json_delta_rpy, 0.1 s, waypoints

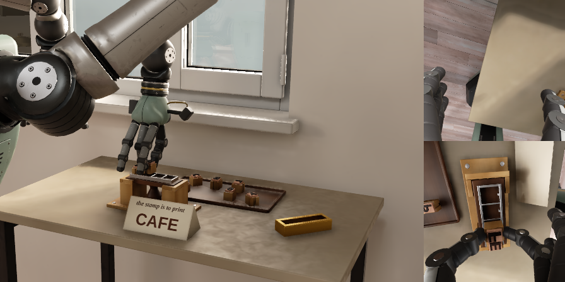R 409 -286 103, -12 4 -99, -97 20 13, 20, tips 0 -20 144, 23 78 145, 0 18 146, -23 79 145. L 538 -1 151, 0 0 -100, 0 -100 0, 126, tips 0 76 145, 23 -74 147, 0 -74 147, -23 -74 147. Camera -778 -679 461, 95 20 -24, 22 -98 2

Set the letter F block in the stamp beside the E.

{"right": {"position": {"x": -0.4, "y": 0.7, "z": -7.3}, "rotation": {"roll": 0.1, "pitch": -0.2, "yaw": 0.2}, "grip": 0.04, "thumb": {"thumb_x": 0.0, "thumb_y": 15.2, "thumb_z": -6.4}, "index": {"index_x": 0.0, "index_y": -0.4, "index_z": 0.2}, "middle": {"middle_x": 0.0, "middle_y": -23.0, "middle_z": -9.9}, "ring": {"ring_x": 0.0, "ring_y": -0.1, "ring_z": 0.1}}, "left": {"position": {"x": -0.4, "y": -0.1, "z": -0.7}, "rotation": {"roll": -0.1, "pitch": -0.1, "yaw": 0.0}}}
